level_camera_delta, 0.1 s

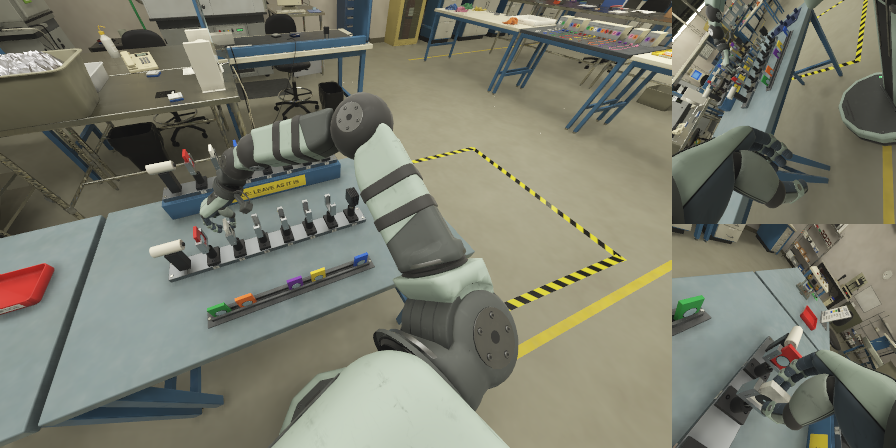R -298 471 379, 2 100 3, -97 3 -26, 22, tips 13 20 105, 19 55 106, 5 55 106, -9 35 50. L -457 444 -284, -2 99 -12, -20 -12 -97, 30, tips 13 -18 104, 17 -60 105, 3 -60 105, -11 -61 103. Base. Head -41 50. Camera 603, 0 77 64, 100 0 0

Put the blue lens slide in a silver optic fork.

R500500500500500500502t500501500i501502500m500501499r501499504 L500500500500500500499t499500500i500500500m500500500r500500500 B500500500
